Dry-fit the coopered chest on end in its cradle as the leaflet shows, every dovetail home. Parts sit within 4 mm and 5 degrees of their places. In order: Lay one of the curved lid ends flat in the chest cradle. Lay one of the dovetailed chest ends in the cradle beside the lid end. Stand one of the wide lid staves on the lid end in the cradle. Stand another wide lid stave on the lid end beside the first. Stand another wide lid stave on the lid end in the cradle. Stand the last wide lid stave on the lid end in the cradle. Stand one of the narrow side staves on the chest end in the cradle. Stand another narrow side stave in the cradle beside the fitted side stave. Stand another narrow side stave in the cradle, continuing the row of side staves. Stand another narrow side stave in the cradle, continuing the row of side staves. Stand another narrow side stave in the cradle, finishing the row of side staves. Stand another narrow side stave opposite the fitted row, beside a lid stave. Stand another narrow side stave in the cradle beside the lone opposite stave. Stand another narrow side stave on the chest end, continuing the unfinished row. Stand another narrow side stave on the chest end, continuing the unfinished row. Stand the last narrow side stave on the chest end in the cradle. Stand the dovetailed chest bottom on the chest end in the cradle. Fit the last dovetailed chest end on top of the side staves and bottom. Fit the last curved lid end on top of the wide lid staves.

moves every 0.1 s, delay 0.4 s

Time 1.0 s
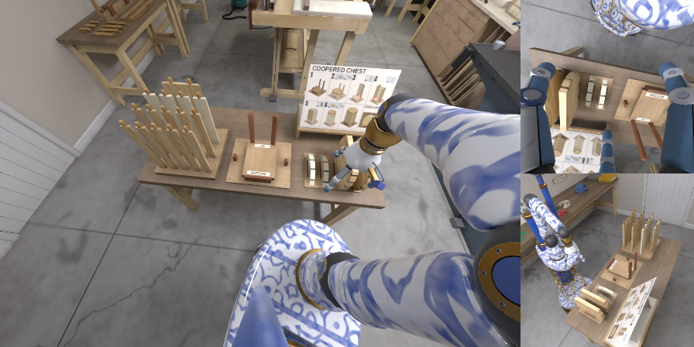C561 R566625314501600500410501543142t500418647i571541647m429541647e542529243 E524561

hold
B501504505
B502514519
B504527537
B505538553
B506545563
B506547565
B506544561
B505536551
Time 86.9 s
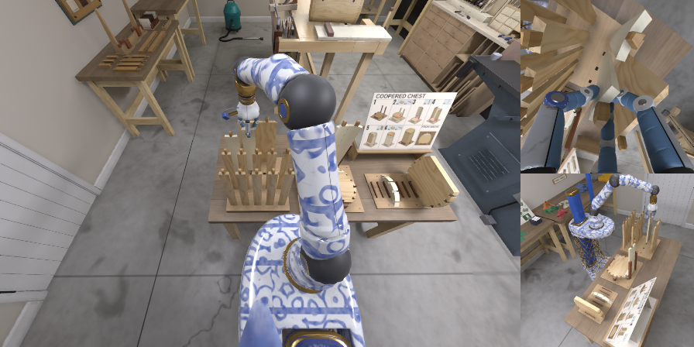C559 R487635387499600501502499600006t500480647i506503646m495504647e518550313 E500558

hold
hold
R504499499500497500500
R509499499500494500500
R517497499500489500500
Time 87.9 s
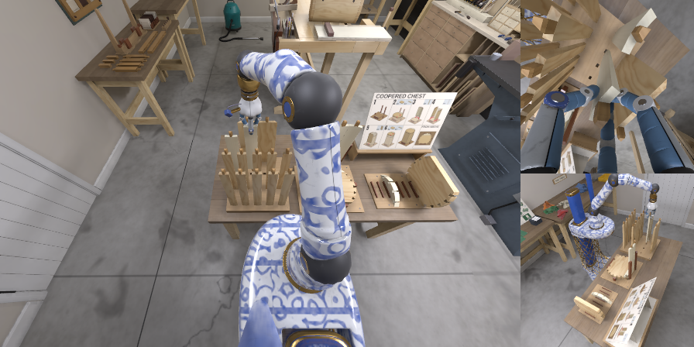C559 R492632386499600500490500600006t500480647i506503646m495504647e522548311 E500558

R563491495500458500500e532491488
R563492491500457500500e531492486
R561493485501457499500
R558495479501458499500
R557496473500458499500
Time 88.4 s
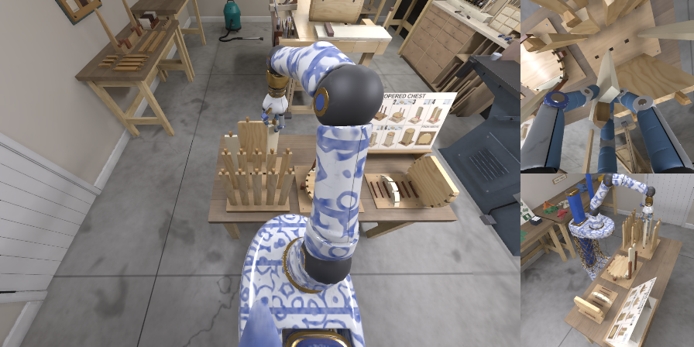C559 R520628385500600500435500576006t500480647i506503646m495504647e536543306 E500558

R556498471500459499500
R556499473500461499500
R557499478500464499500
R559499487500467498500
R561499495500470498500
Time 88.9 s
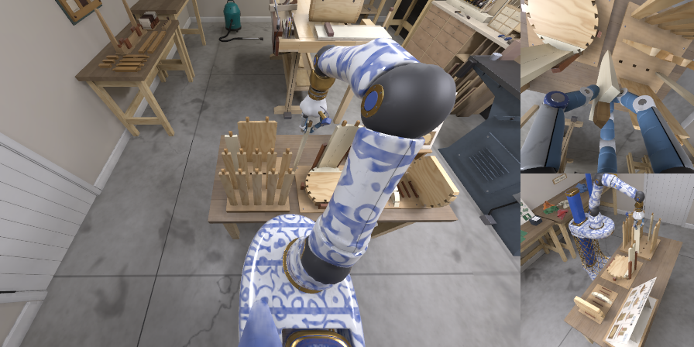C559 R551625374500600501400499509006t500480647i506503646m495504647e547538294 E500558

R562500504500473499500
R562500510500476499500
R557500515500479499500
R549499517501482499500
R538500516501486499500
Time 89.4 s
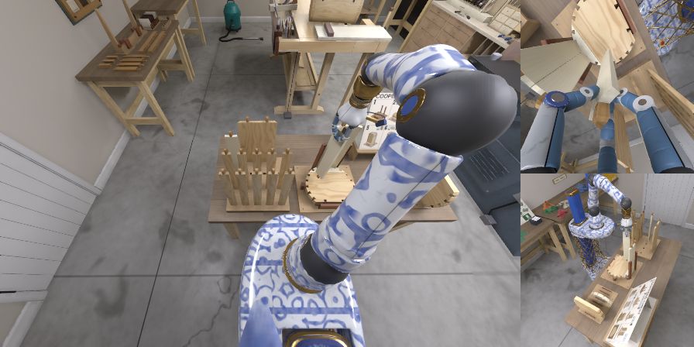C559 R585625366500600501416501446006t500480647i506503646m495504647e558539292 E500558

R528501515501490499500
R517502512500494499500
R509503510500497499500
R503504506
R500504503
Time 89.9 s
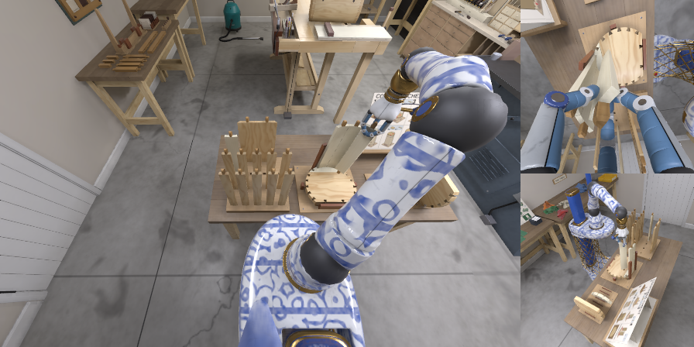C559 R608625372500600501434501425006t500480647i506503646m495504647e572550300 E500558

hold
R500501500501499500500
hold
R500500499500500500500
hold
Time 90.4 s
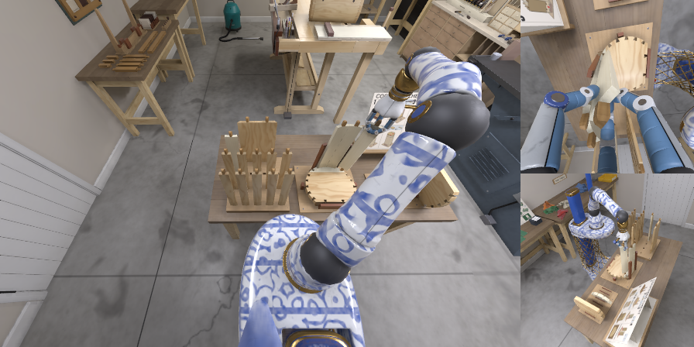C559 R612627376501600501437501422006t500480647i506503646m495504647e574553303 E500558

hold
R500500501
R500500502
R500500503
R500501504
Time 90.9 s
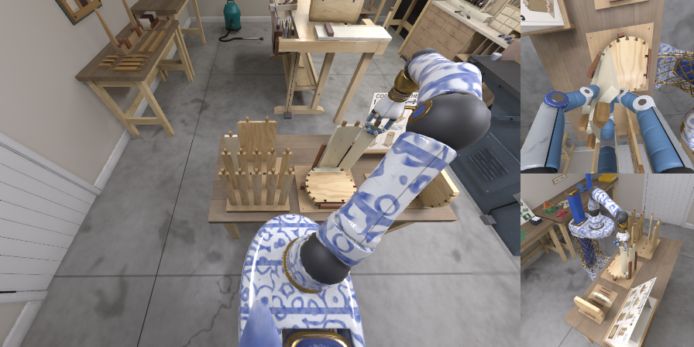C559 R612628376501600501438502422006t500480647i506503646m495504647e574553303 E500558

R500501505
R500501505
R500502504
R500502502
R500502501
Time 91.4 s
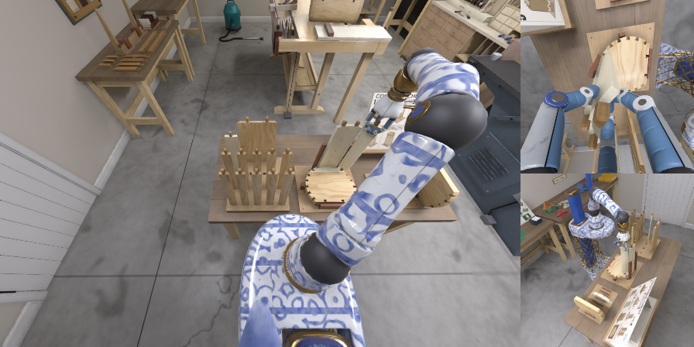C559 R612628377501600501438502422006t500480647i506503646m495504647e574554305 E500558

R500501501
hold
R500500500
hold
hold
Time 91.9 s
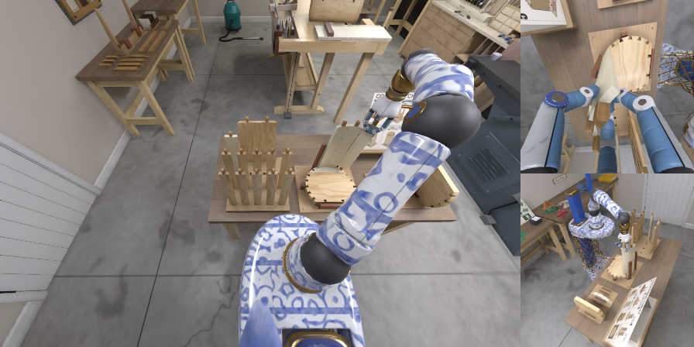C559 R612629379501600501438502422006t500480647i506503646m495504647e575556306 E500558

R500500500
R500502500
R500503500
R500503500
R500503500
R500505500
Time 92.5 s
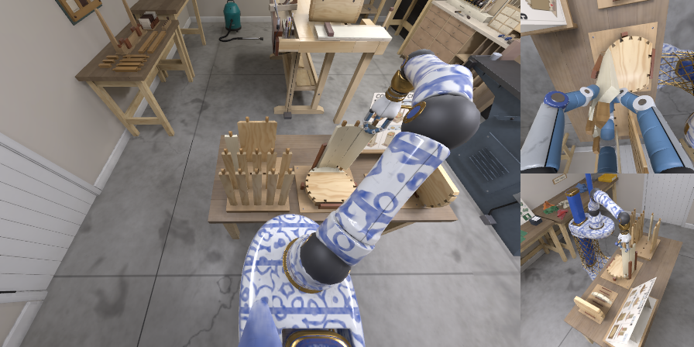C559 R612630379501600501438502422006t500480647i506503646m495504647e575556306 E500558

R500507500
R500508500
R499509500
R499510501
R499509501
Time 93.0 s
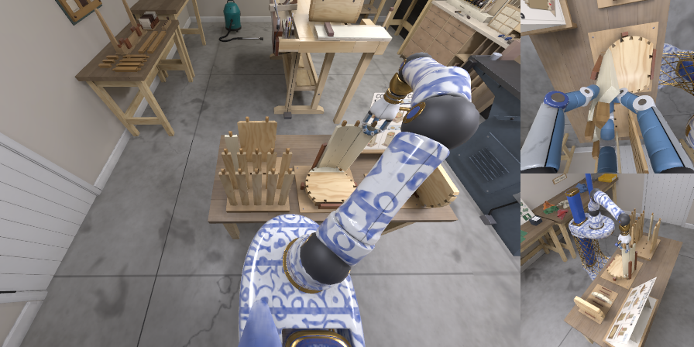C559 R612633379501600501438502422006t500480647i506503646m495504647e575556306 E500558

R499506501
R499503500
R500502500
hold
hold
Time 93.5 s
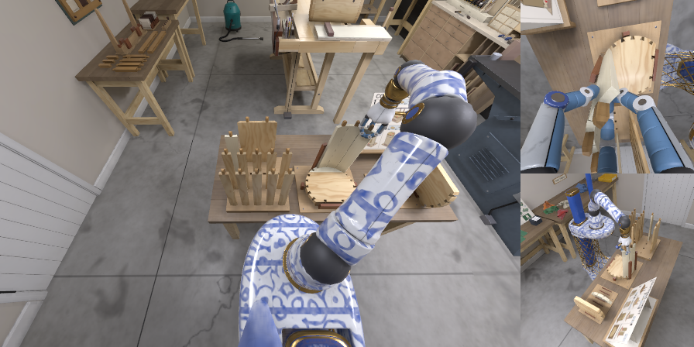C559 R612637379501600501438502422006t500480647i506503646m495503647e576557307 E500558

Rm520488485
Rt500509495i492495493m509494491
Rt500494499i511506500m489506499
Rt500484500i525514501m477513500
Rt500483501i526514502m474514501
Rt500487501m479511501
Rt500495500
Rt500499500i503502500m496502500
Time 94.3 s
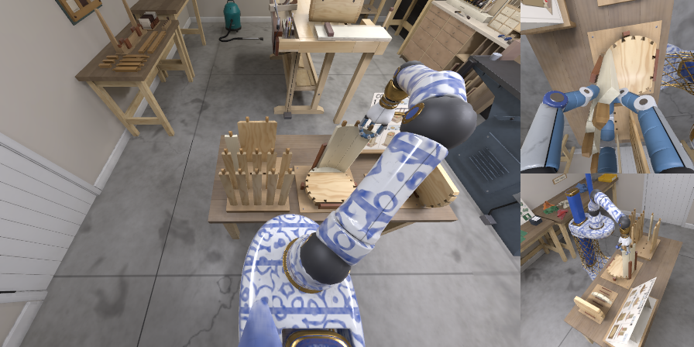C559 R612637379501600501438502422012t500478646i509505644m492506645e576557307 E500558

R500499500500501500500
hold
hold
R500499500
R500497500
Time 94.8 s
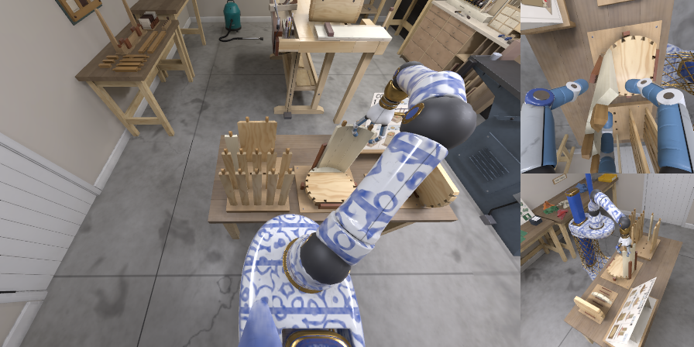C559 R612638379501600501437502422058t500462647i532518647m468518646e576557307 E500558

R500488500
R499476500
R498459500
R494449500500502500500
R473462500500513500500
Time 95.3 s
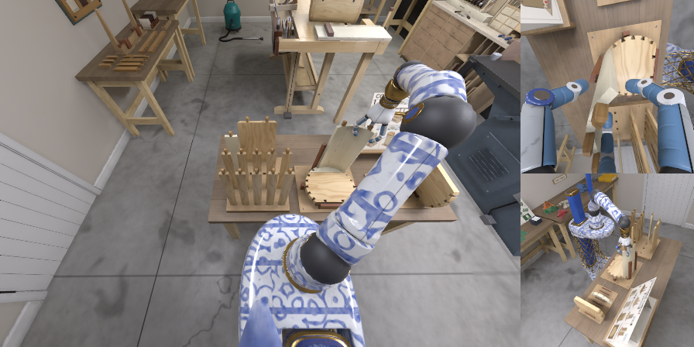C559 R612635379501600501437502422058t500463647i532518647m468518646e575557307 E500558

R449482501500525500500
R436495502499531501500
R434500502499532501500
R434502502500533501500
R434502501500533500500
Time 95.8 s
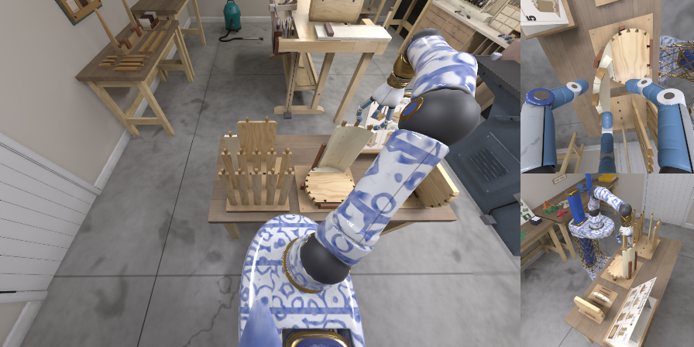C559 R600617380502600502424502435058t500463647i532518647m468518646e567550304 E500558

R434501501500533501500
R435501502500533501500
R434501502500533501500
R434502502499533501500
R434502502499533501500
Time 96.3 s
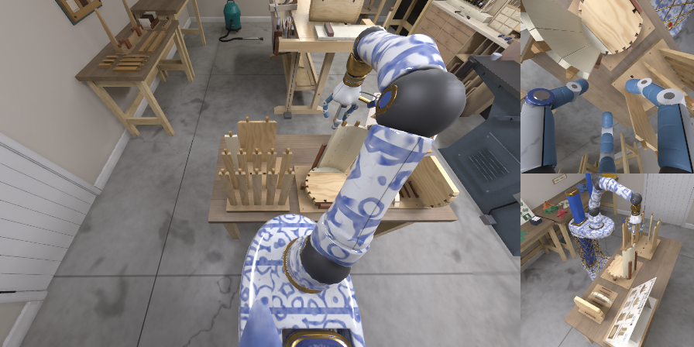C559 R566618382502600501401502489058t500463647i532518647m468518646e551542301 E500558

R435502502500533501500
R434501502500533501500
R435501502500532501500
R435501502500532501500
R434502502500533501500
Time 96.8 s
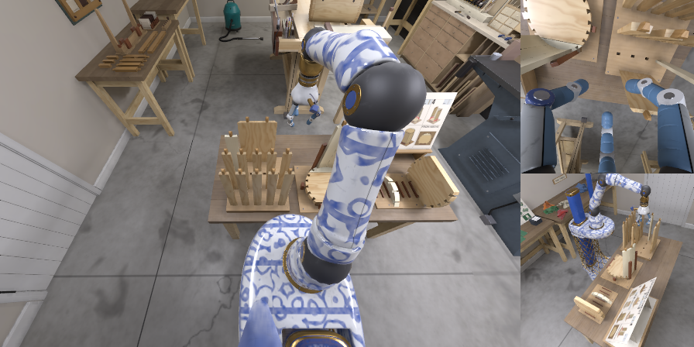C559 R527619384502600501415502553058t500463647i532518647m468518646e538541303 E500558

R434502502500533501500
R435504502500533501500
R438509501500532501500
R443513502501530501500
R456512502501524501500
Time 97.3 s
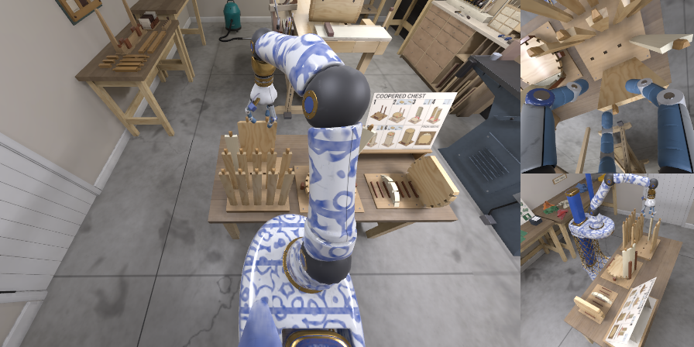C559 R496620385501600500454501589058t500463647i532518647m468518646e523547310 E500558

R470510501500516501500
R485505500500509501500
R495502500
hold
hold
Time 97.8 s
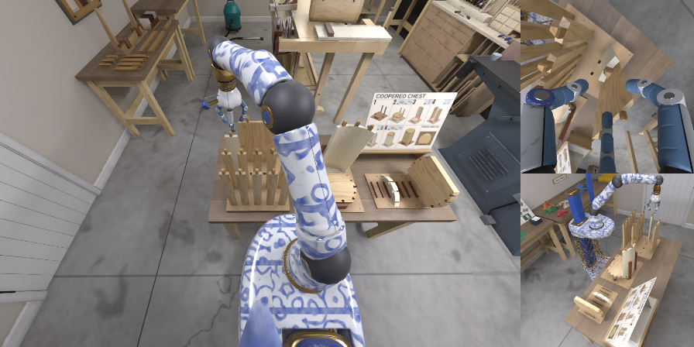C559 R470625387501600500499500600058t500463647i532518647m468518646e509556316 E500558

hold
hold
hold
R501499501
hold
hold
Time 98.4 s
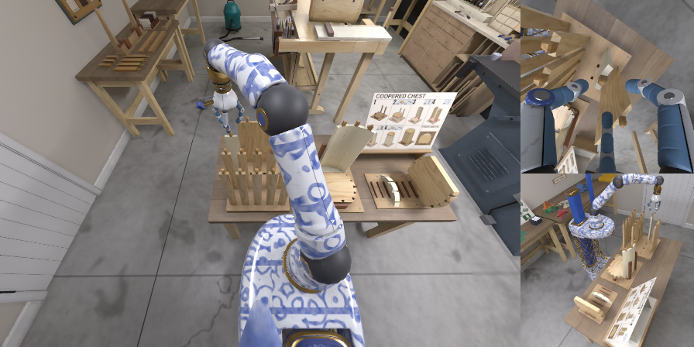C559 R468626387500600500502500600058t500463647i532518647m468518646e508556316 E500558

hold
R500511499t500505500i496497500m504498500
R500524500
R500533500t500505500i495498500m504498500
R500536500t500505500i495498500m504498500
R500534499t500505500i495498500m504498500
R500527500t500505500i496497500m504498500
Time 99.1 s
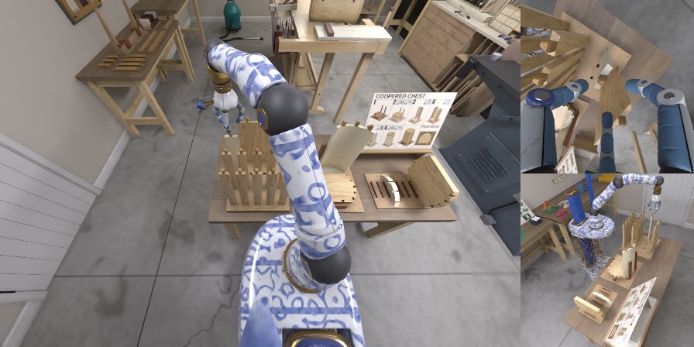C559 R468629387500600500502500600054t500465647i531517647m470518646e508557316 E500558

R500516500t500505500i496497500m504498500
Rt500505500i496497500m504498500
Rt500505500i495497500m504498500
Rt500505500i495498500m504497500
Rt500505500i495498500m504497500
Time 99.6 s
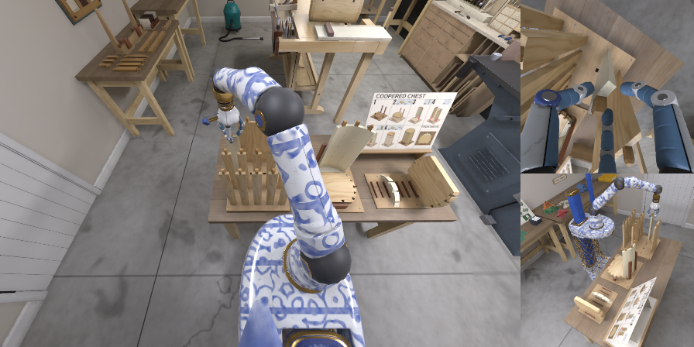C559 R468645387500600500502500600040t500473647i524514647m475515646e507560319 E500558

Rt500505500i495497500m504497500
Rt500505500i495497500m504498500
Rt500505500i495497500m504498500
Rt500500499i495497500m504497500
Rt500499499i495496499m504497500
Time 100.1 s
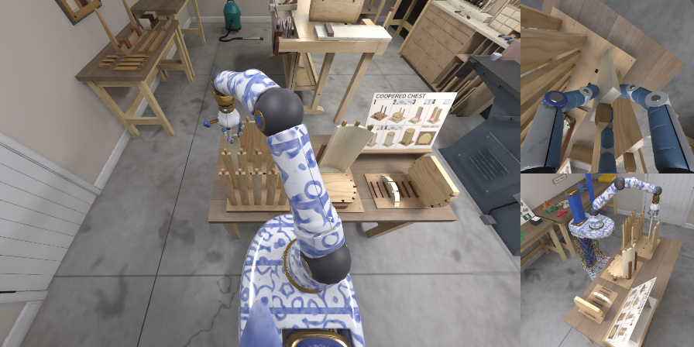C559 R468646387500600500502500600024t500481647i517510647m481511646e507560319 E500558

Ri494495499m505497500
Ri495496499m505497500
Rt500501500i495496500m505497500
Rt500501500i495496500m505496500
Ri495496499m505496499
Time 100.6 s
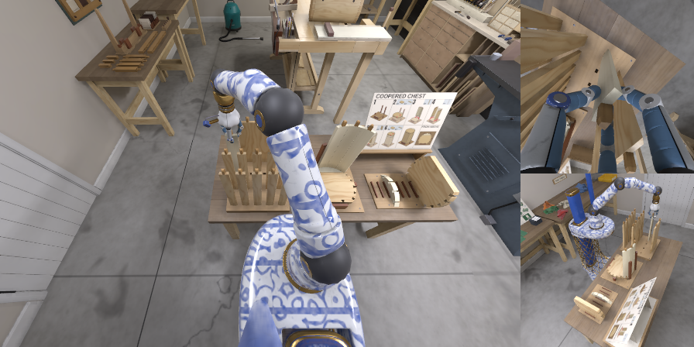C559 R468646387500600500502500600018t500480647i511508647m486509647e507560319 E500558

Rm506496499
Rt500505498i495496497m504497497
Rt500511496i488492492m511493493
Rt500517492i481488486m518489487
R500499500t500519491i479487484m520488485
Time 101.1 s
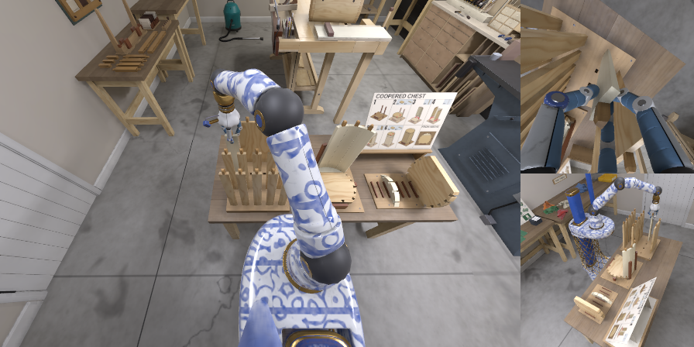C559 R468646387500600500502500600010t500479648i506504648m492505648e507560319 E500558

R500495500i479487484
R500491500
R500487500
R500484500
R500483500
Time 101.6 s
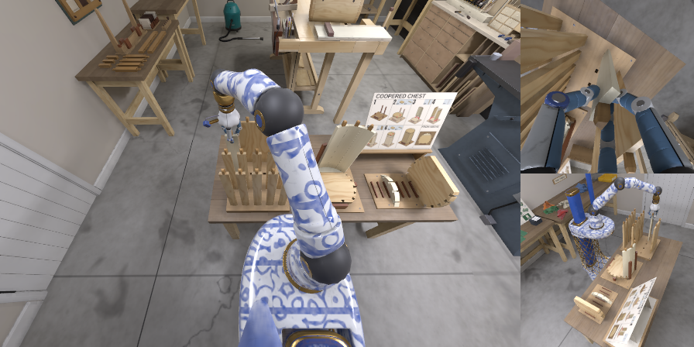C559 R468645387500600500502500600006t500481647i505504647m494505646e507559318 E500558

R500484499
R500485499
R500485500
R500488500
R500493500
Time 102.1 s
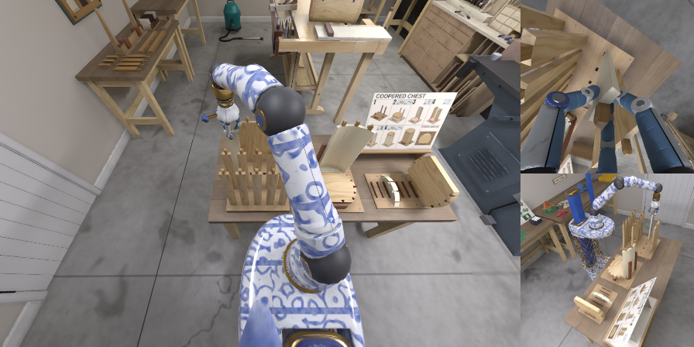C559 R468638387500600500502500600006t500481647i504504647m494504646e507558317 E500558

R500497500
hold
hold
R504499500500502500500
R508499499500505500500
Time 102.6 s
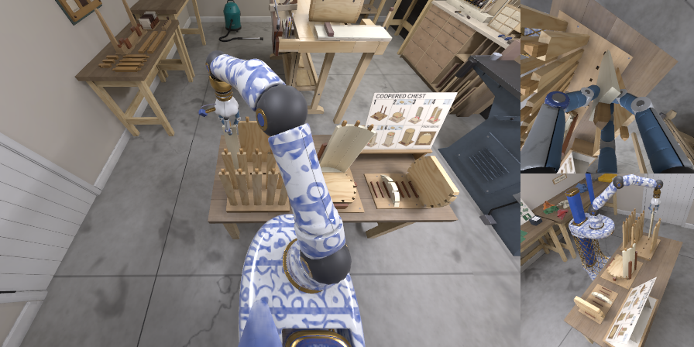C559 R468633387500600500502500600006t500481647i504504647m494504646e508557316 E500558

R516498499501511500500
R524497499501516500500
R534496499500523500500
R543495498500529500500
R551494498500534501500
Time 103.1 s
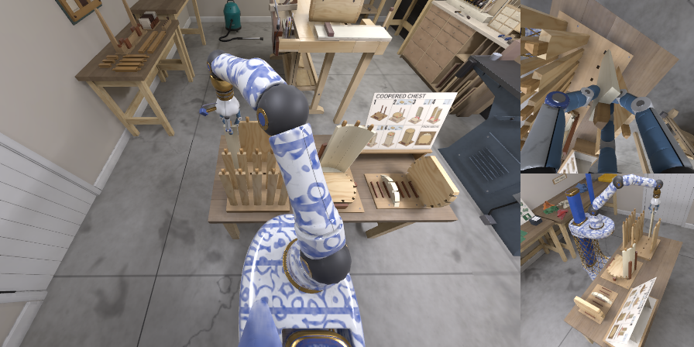C559 R470632387500600500507500600006t500481647i504504647m494504646e509555315 E500558

R556494498501537501500
R559494498500540500500
R560494498500541500500
R561493498500541500500
R561493497500541500500
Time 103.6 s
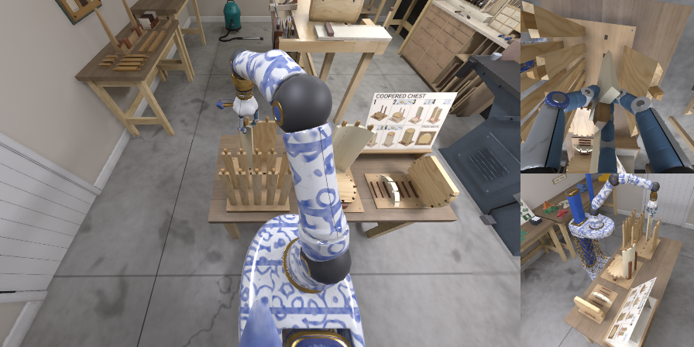C559 R492630386499600501554499584006t500481647i504504647m494504646e518547308 E500558

R560494496500541500500
R559495493500541500500
R558495487500541500500
R555496482501541500500
R553497476501539501500
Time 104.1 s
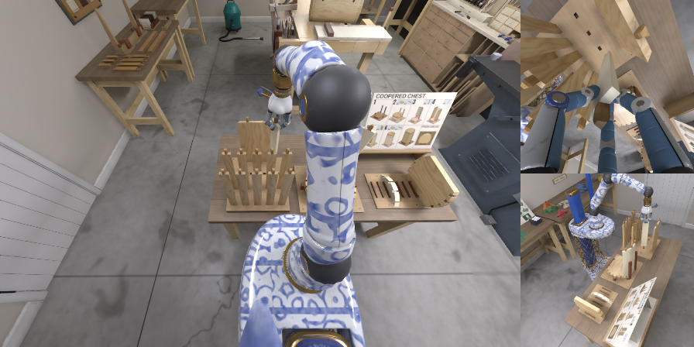C559 R523627384500600503597500525006t500481647i504504647m494504646e526542303 E500558

R552498474501538501500
R549499478500534501500
R545499486500528500500
R539499498500521500500
R531499507500515500500
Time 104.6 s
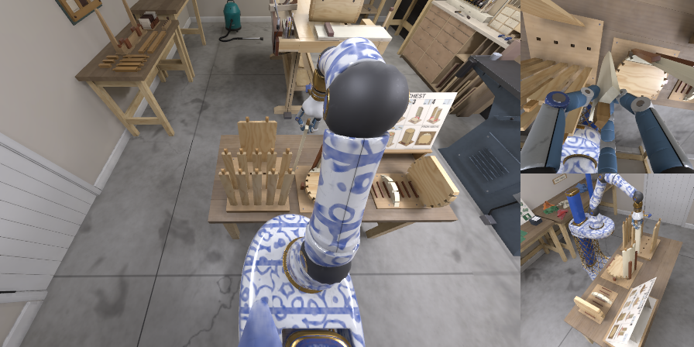C559 R553625374500600505588502453006t500481647i504504647m494504646e533537295 E500558

R522501515500509500500
R514502518
R507502515
R502503510
R499503505
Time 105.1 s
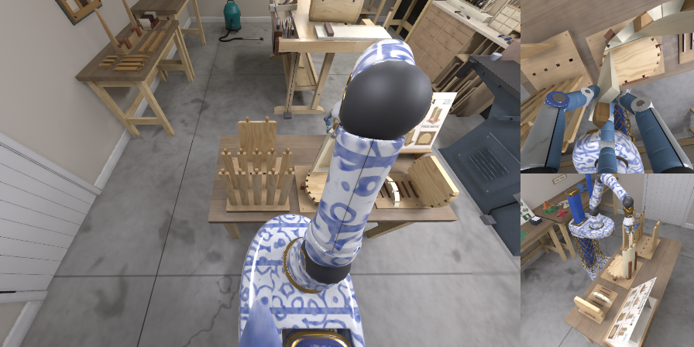C559 R574625372501600505560503420006t500481647i504504647m494504646e536539299 E500558

R499503502
R499502500
R499502500
hold
R500500500
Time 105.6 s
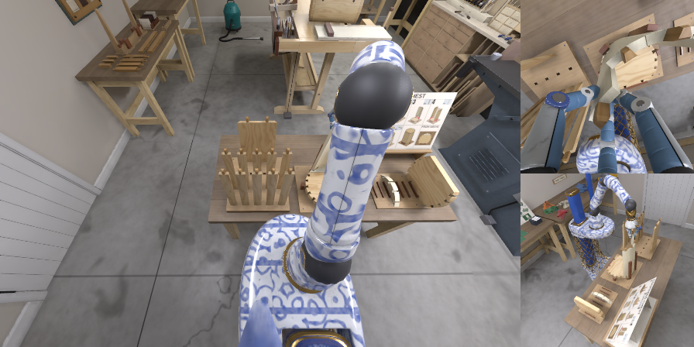C559 R576627376501600505560503420006t500481647i504504647m494504646e537542304 E500558

hold
hold
hold
R501500501
R501501502
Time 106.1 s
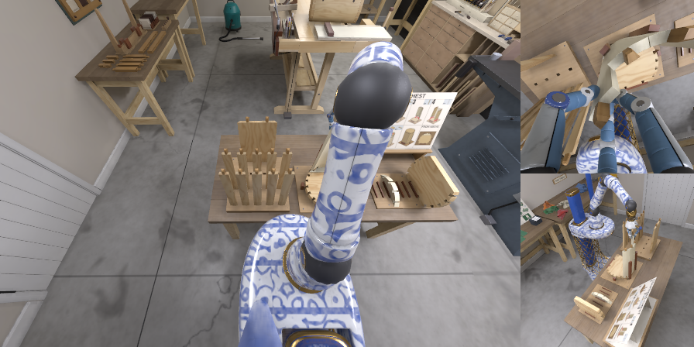C559 R576628376501600505560503420006t500481647i504504647m494504646e537542304 E500558

R500502503
R500502503
R500502502
R501502501
R501502500
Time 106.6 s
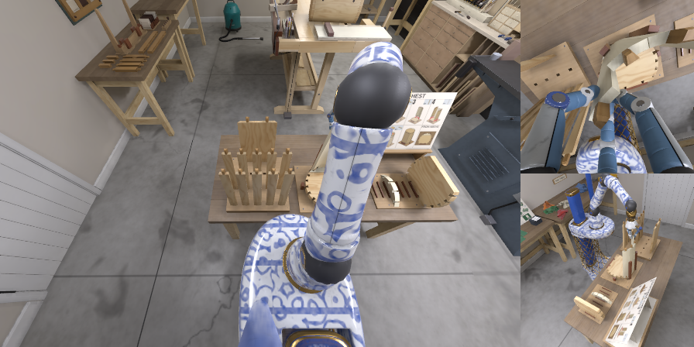C559 R576628377501600505560503420006t500481647i504504647m494504646e537543305 E500558

hold
hold
hold
R499500500
hold
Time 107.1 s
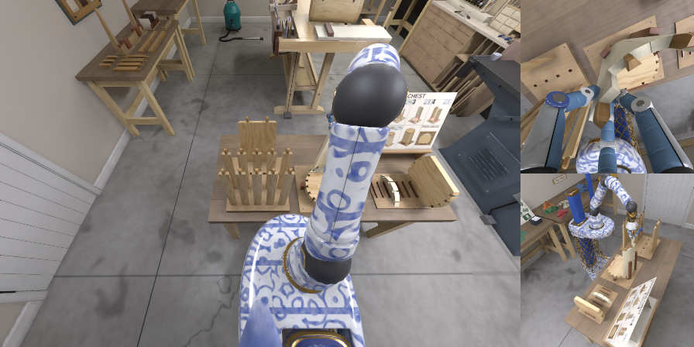C559 R576629378501600505560503420006t500481647i504504647m494504646e537543306 E500558

hold
R500501501
R500502501
R500503500
R500503500
R500504500
R500506501
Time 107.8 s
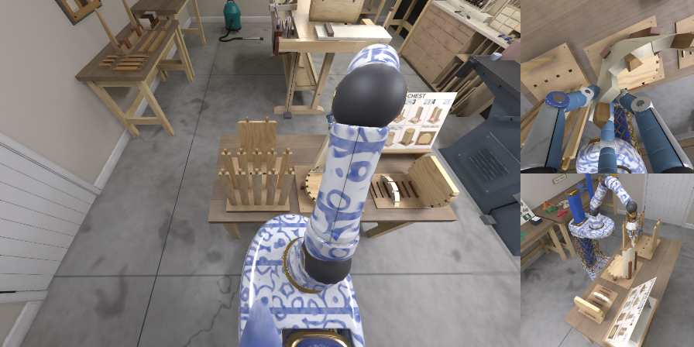C559 R576630378501600505560503420006t500481647i504504647m494504646e537544306 E500558

R500508501
R499510502
R499510502
R499509502
R499507502
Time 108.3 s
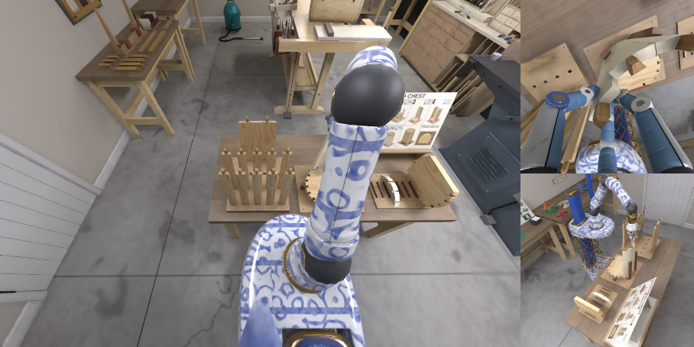C559 R576633378501600505560503420006t500481647i504504647m494504646e537544308 E500558

R499504501
hold
hold
Rt500515493i484490488m515491489
R500501500t500502497i501499496m499500497
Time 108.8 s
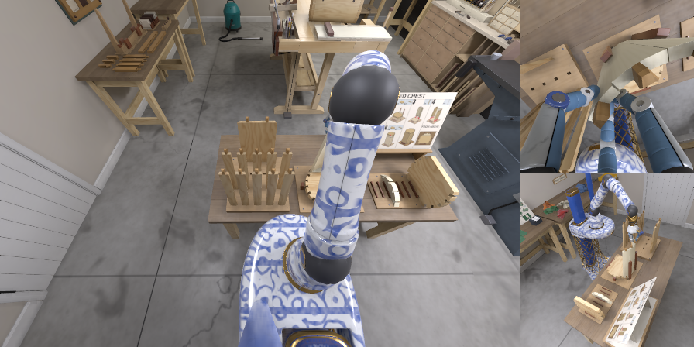C559 R576637380501600505560503420006t500480647i504504647m494504646e537546309 E500558

Rt500488500i520511500m481510501
Rt500483500i527515500m474514501
Rt500482500i528515501m476513502
Rt500491500i516508501
Ri506503500m495503500
Rt500501500
Rt500501500
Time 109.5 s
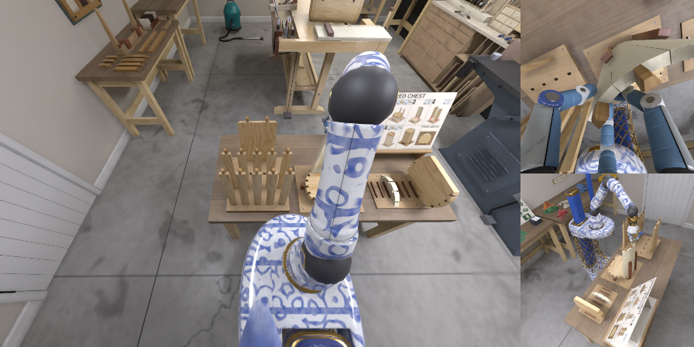C559 R576637380501600505560503420040t500468647i522513646m477513646e537546310 E500558

R500499500
hold
R500499500
R500493500
R500481500
R499464499500498500500
R496448498500495500500
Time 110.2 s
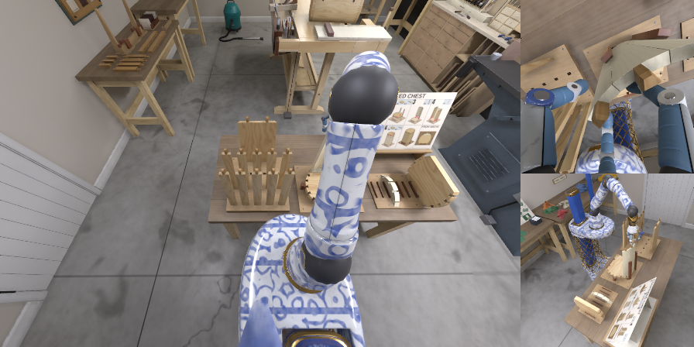C559 R576637380501600505560503420058t500463646i532519646m468519647e537546310 E500558

R488454495500483500500
R476477491500465499500
R467496488500453499500
R464502487500449499500
R465503487500448499500
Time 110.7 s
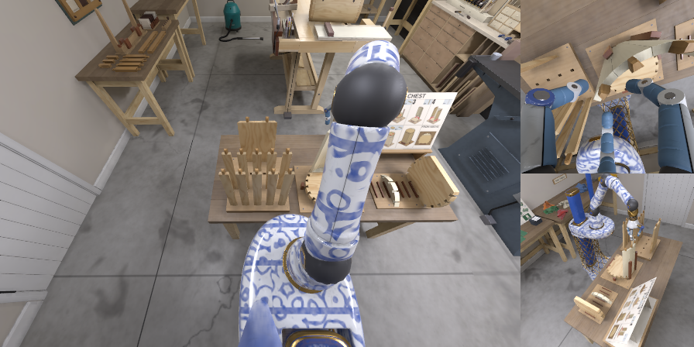C559 R574620379501600505565503424058t500463646i532519646m468519647e537542303 E500558

R465503487499448498500
R464503486499448499500
R464503486500448499500
R466505487500448499500
R466507487499448499500
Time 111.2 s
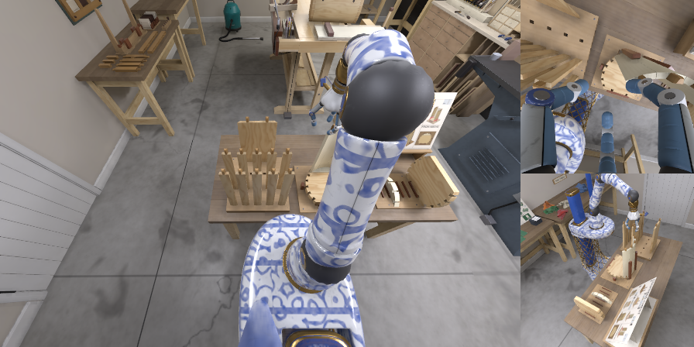C559 R557618373499600505600501500058t500463646i532519646m468519647e535536293 E500558

R466510488498449499500
R467511488499451499500
R472510490499457499500
R479508492499467499500
R488505496500480499500
